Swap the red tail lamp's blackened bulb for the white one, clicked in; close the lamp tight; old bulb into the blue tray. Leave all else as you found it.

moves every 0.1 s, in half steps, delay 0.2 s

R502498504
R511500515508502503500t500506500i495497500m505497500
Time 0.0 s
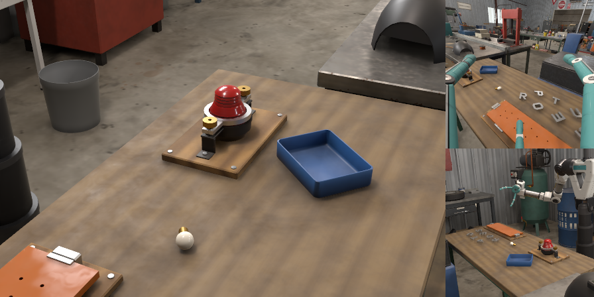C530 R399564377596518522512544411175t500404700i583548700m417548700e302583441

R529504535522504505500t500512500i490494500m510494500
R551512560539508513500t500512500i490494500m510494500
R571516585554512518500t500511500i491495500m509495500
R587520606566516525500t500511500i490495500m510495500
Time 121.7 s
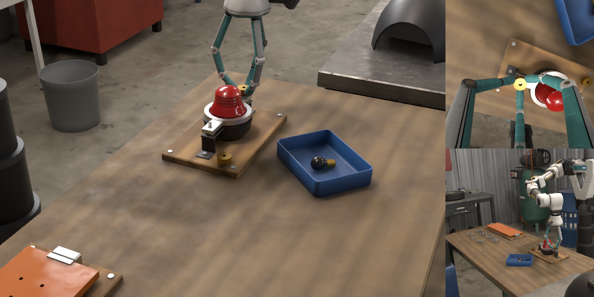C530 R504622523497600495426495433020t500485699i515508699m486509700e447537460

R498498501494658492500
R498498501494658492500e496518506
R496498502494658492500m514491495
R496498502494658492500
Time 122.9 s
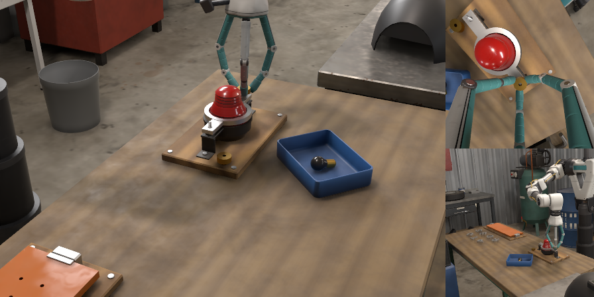C530 R504622522498600494517506598019t500485699i515508699m486508699e445544461

hold
hold
Rt500511497i484492494m515492495
R497494503498494501500t500504499i494497498m505497498
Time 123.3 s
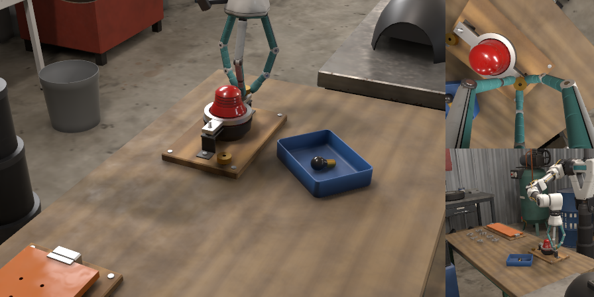C530 R504622522497600495524506597019t500485699i515508699m486508699e445545461

R497490503501470502500t500499500i501500500m499500500
R497486503502442504500t500499500i501501500m499500500
R499486503502406505500t500499500i502501500m499501500
R499490503502378505500t500498500i502501500m499501500
R499494503503360507500m499501500
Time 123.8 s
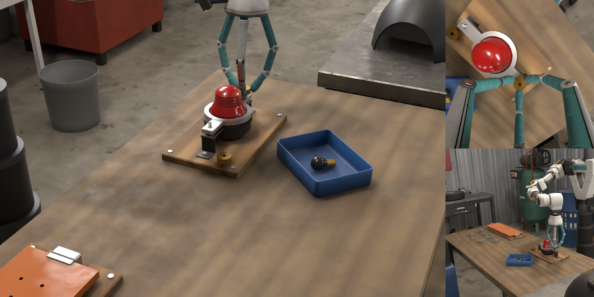C530 R504621523497600495499505600024t500482699i516509699m483509699e446543461

R499498503503352507500t500498500m499501500
R499498503503348507500t500498500i501501500m499501500
R499498503503348507500t500498500m499501500e503492501
R499498503504348509500m499501500
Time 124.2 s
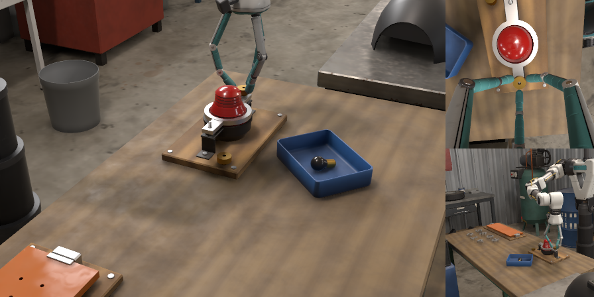C530 R504620523497600495436503577027t500480699i518510699m482510700e447540460

R499498503504348509500t500499500
R499498503504348509500
R498498501503346507500
R498498501503346507500
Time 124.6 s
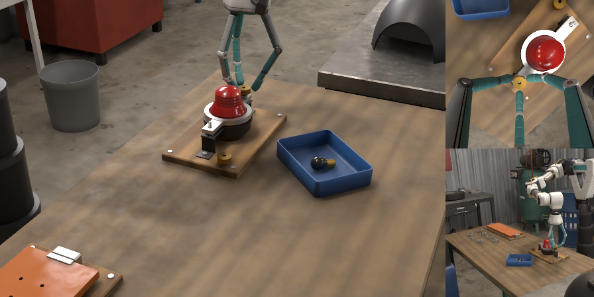C530 R504620523497600495400497504030t500478699i518511699m481511700e447538460

R499498503503348507500
R499498503504348509500
R499498503504348509500
R499498503504348509500
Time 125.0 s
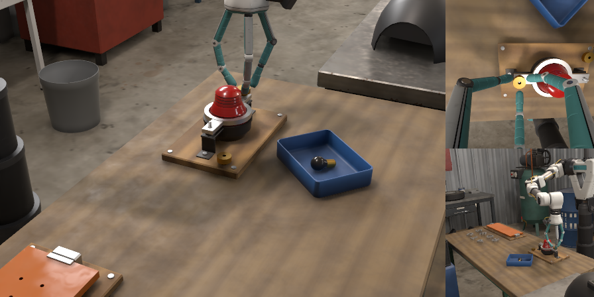C530 R504620522498600494431494428030t500478699i518511699m481511700e448536460

R499498503506348508500
R499498503506348508500
R498500501504348509500
R499498503503348507500
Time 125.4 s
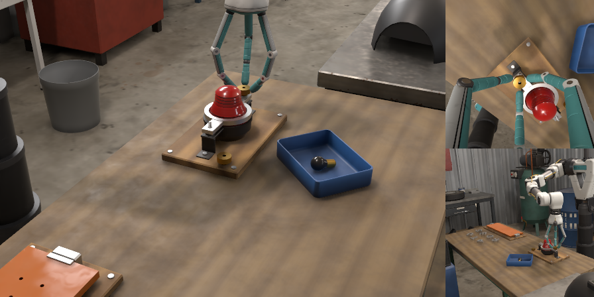C530 R504620523497600495508495400030t500478699i518511699m481511700e448534460

R499498503503348507500
R499498503504346509500
R499500503504350509500
R499504503503366507500
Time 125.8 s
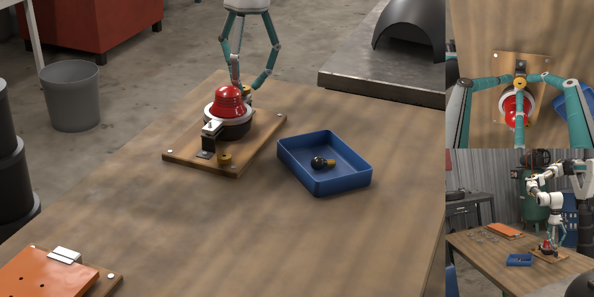C530 R504620523497600495579499439030t500478699i518511699m481511700e448532460

R499510503502390505500
R498510501502426504500
hold
hold
